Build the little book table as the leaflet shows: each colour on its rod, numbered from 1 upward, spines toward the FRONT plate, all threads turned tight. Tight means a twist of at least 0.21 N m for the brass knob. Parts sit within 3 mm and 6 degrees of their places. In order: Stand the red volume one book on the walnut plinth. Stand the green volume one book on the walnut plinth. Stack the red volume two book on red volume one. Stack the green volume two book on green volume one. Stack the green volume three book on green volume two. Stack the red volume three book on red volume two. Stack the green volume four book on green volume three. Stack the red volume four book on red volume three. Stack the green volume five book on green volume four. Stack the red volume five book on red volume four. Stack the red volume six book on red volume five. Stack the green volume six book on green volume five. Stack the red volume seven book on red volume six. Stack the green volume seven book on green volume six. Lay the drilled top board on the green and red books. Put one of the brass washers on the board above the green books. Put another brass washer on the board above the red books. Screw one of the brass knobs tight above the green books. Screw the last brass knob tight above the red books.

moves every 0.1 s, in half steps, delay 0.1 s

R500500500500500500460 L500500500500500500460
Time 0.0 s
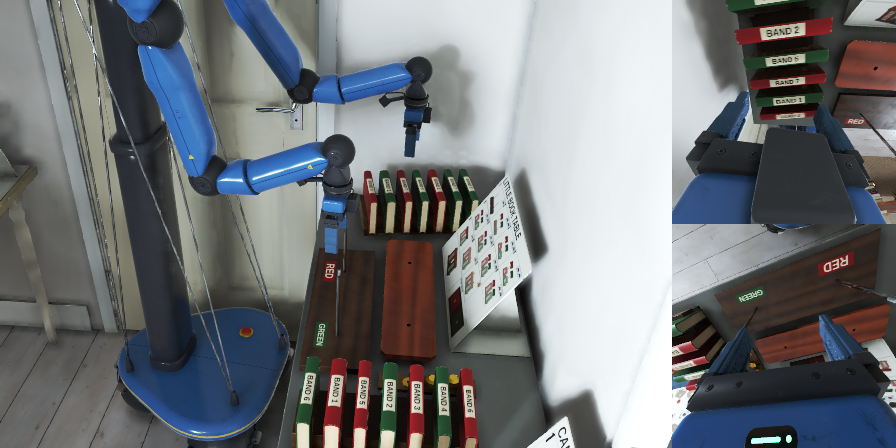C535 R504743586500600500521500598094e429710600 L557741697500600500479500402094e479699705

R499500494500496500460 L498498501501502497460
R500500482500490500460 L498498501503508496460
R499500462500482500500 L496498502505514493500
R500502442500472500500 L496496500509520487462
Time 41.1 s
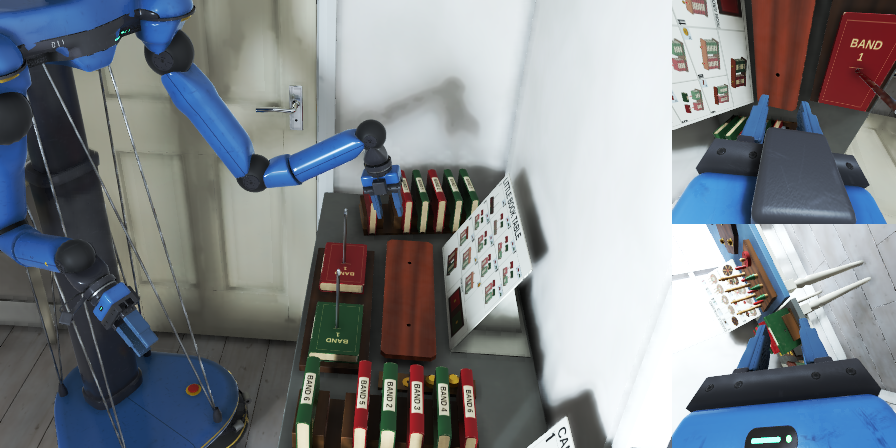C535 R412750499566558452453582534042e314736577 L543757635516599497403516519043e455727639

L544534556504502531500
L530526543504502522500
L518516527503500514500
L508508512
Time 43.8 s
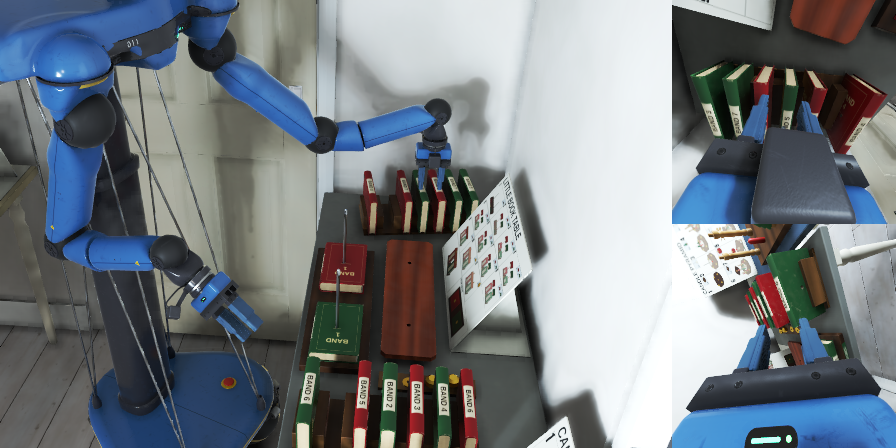C535 R469750514575558467447582523042e359736570 L573763684500600500400500499043e496715668

B522515524
B516511517
B510506510
hold
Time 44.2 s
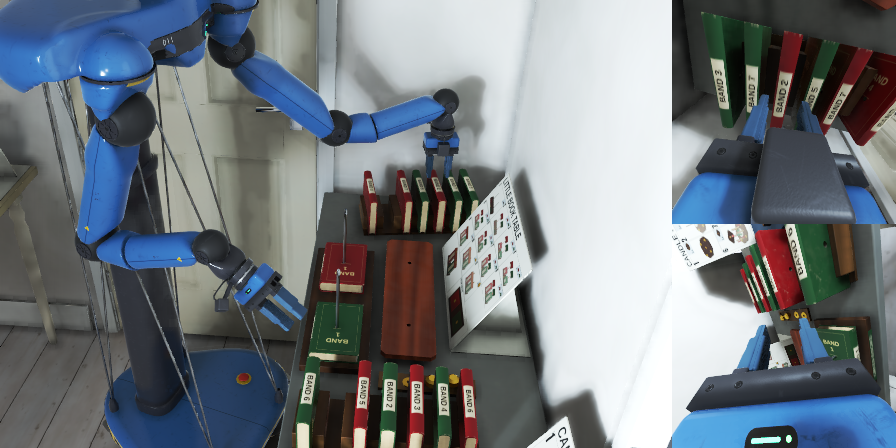C535 R486750522576558472446582520042e370736569 L578764698500600499400500492043e502715676

hold
hold
hold
hold
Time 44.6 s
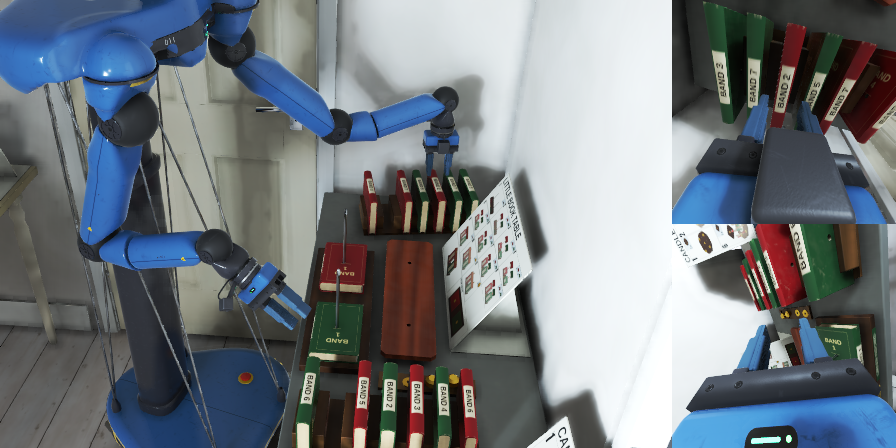C535 R486749522577558472446582520042e370736569 L578763698501600500400501492043e502715676

L504518500
L504534496
L502546495501502502500
L501554497
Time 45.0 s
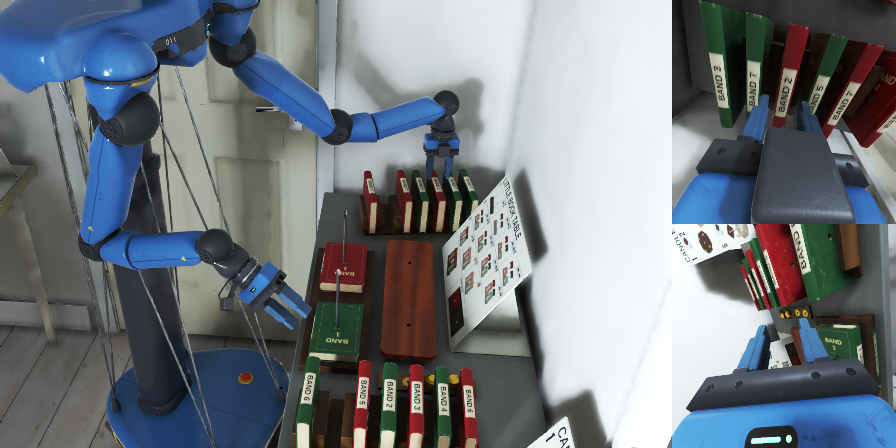C535 R486750522577558472446582519042e370736569 L579768698500600500400500492043e502715675

L502546499
L502532499
L500518500
hold
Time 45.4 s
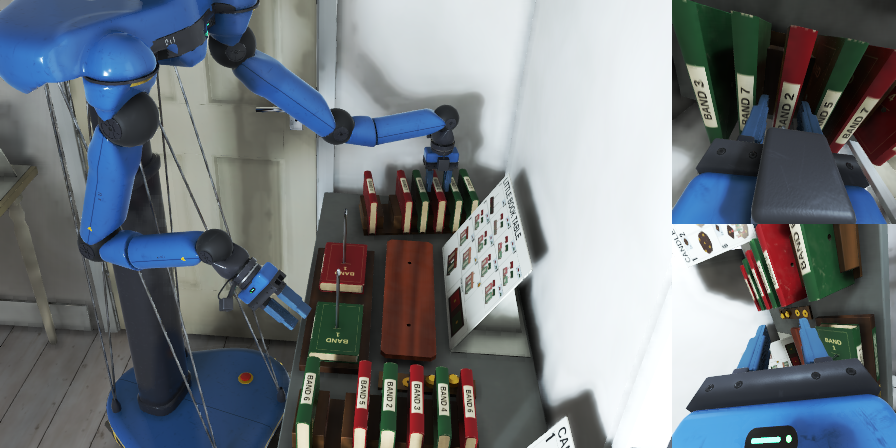C535 R486750522577558472446582519042e370736569 L579778698499600500400499493043e502715675

L500500500
L500498500500500500460
L500498500500500500460
L500500500500500500460
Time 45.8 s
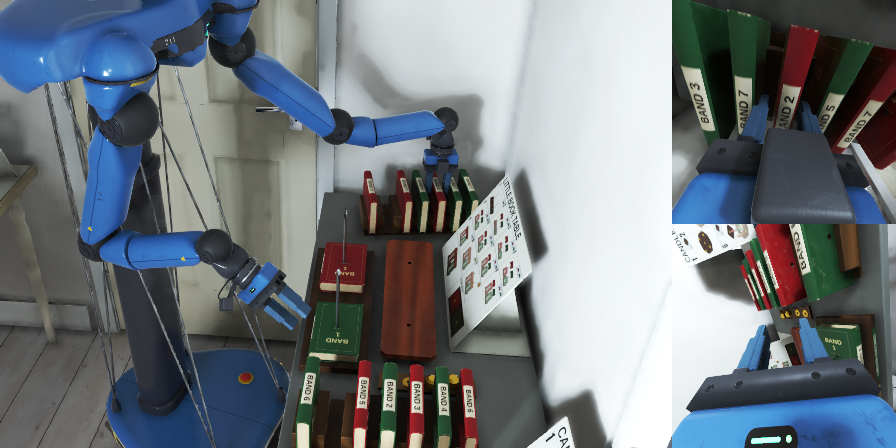C535 R486750522577558472446582519042e370736569 L579778698499600500400499493039e502715675

L500500500500500500461
hold
hold
L500498500
L500492500
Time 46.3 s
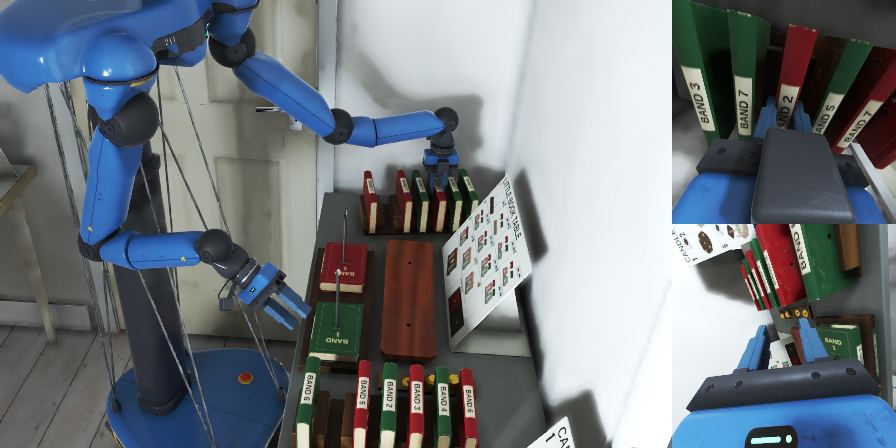C535 R486750522577558472446582519042e370736569 L579778698499600500400499493024e502715675

L500482500
L500460500499500498500
L498440501500500496500
L496420500502500490500
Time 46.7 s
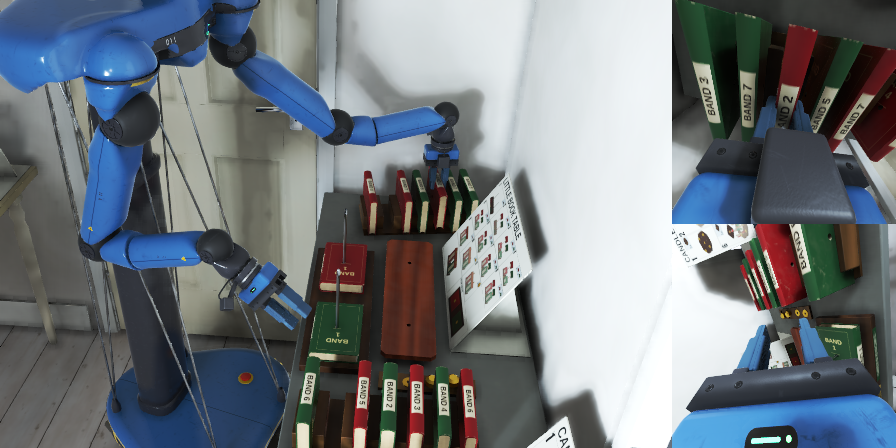C535 R486750522577558472446582519042e370736569 L579770698501600500400500493024e501715675

L492410497501500484500
L487408496501500475500
L479416490501502470500
L476432470501504466500
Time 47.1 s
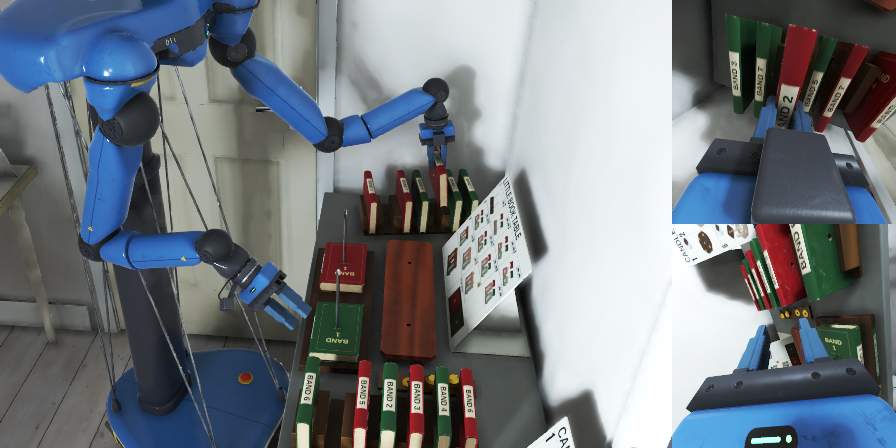C535 R486750522577558472446582519042e370736569 L576751696518598501402518493024e494722674

L473446446499508467500
L471458423497512468500
L468466409496514466500
L467470402495514467500
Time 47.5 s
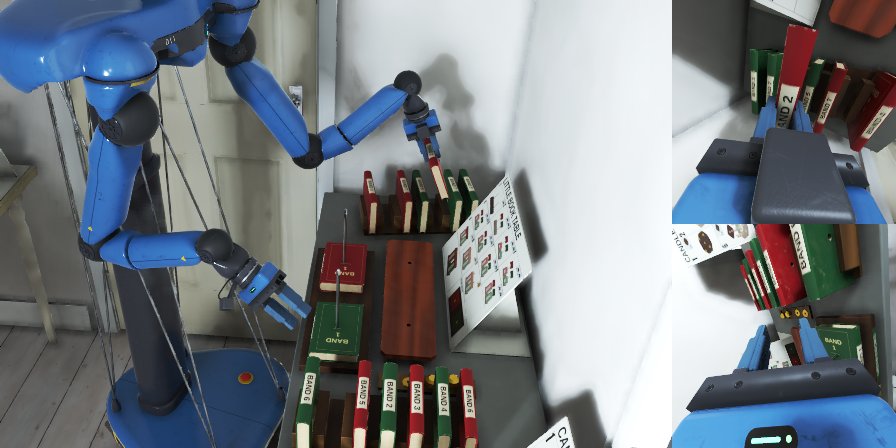C535 R486750522577558472446582519042e370736569 L569742681543590497410543500024e479733667

L466468401495516467500
L467468402496516466500
L467468402495516467500
L467468402495516467500
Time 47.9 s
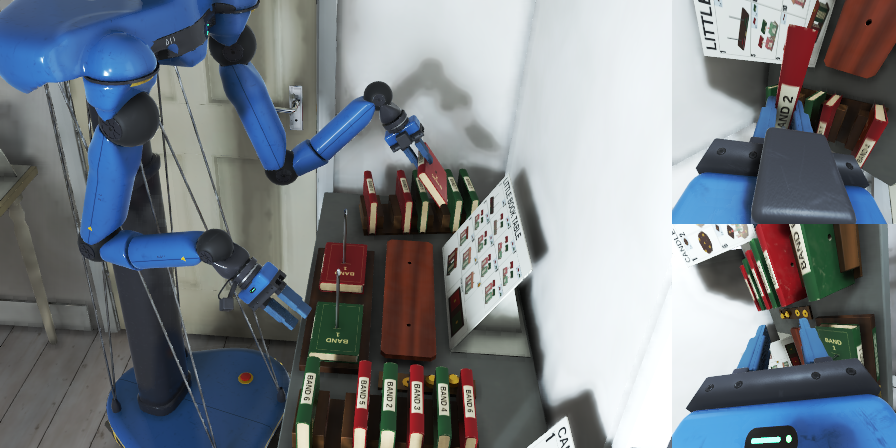C535 R486750522577558472446582519042e370736569 L562735659563576488424564509024e462740659

L465468403496516466500
L464466402496516466500
L462466402495516467500
L465468408496514469500
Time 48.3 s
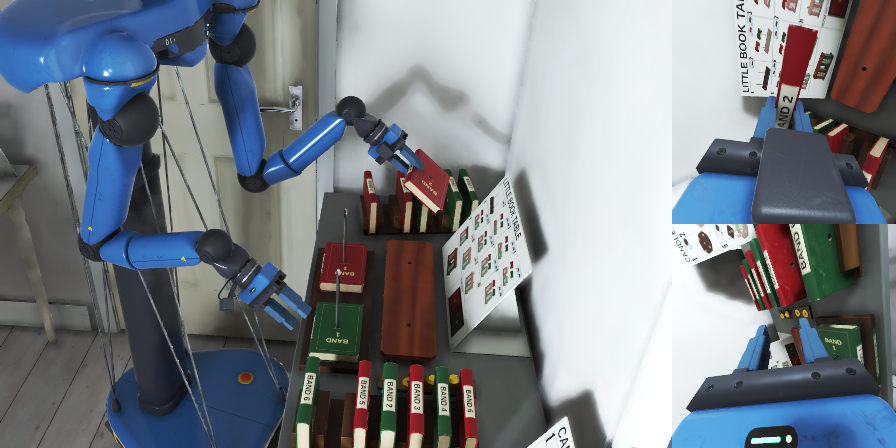C535 R486750522577558472446582519042e370736569 L553727635580555476447583515024e444743656

L469470415496514470500
L477476436496512478500
L485484461497508486500
L493492481
